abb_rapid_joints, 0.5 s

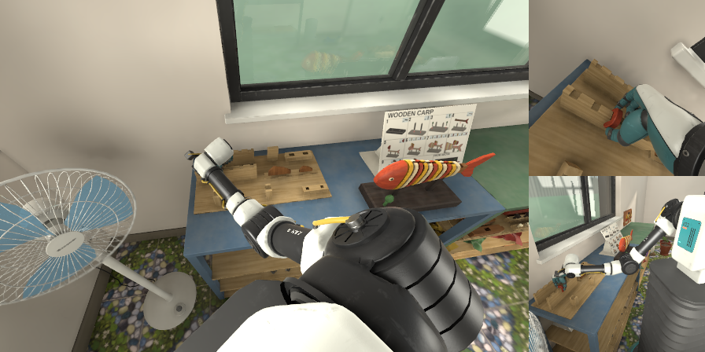R joints 33 6 62 -15 -62 37, 613 -334 88, 3 3 -100, 82 -57 0, 22, tips 15 19 124, 15 69 125, 7 44 66, -10 40 59, -21 40 53. Torso joints 440. Base. Head -43 49. Camera 50 -57 740, 48 -45 -76, -68 -73 0
MoveAbsJ [32.6,5.8,61.7,-14.5,-61.9,36.8], vmax, fine, tool0;
g_MoveTo 22.1;
Set_thumb [15.3,19.5,124.3];
Set_index [15.4,69.3,125.3];
Set_middle [6.7,43.9,66.2];
Set_ring [-9.7,40.1,58.8];
Set_little [-21.4,40.3,53.5];
Set_torso [439.9];
Set_base [0.0,0.0,0.0];
Set_head [-43.0,49.0];

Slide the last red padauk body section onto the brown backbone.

MoveAbsJ [35.4,6.7,73.9,-12.2,-76.2,32.4], vmax, fine, tool0;
g_MoveTo 7.4;
Set_thumb [16.0,30.9,122.2];
Set_index [16.8,57.7,122.4];
Set_middle [6.7,45.0,62.5];
Set_ring [-9.7,40.9,57.2];
Set_little [-21.4,41.3,51.5];
Set_base [-0.1,-0.1,0.0];
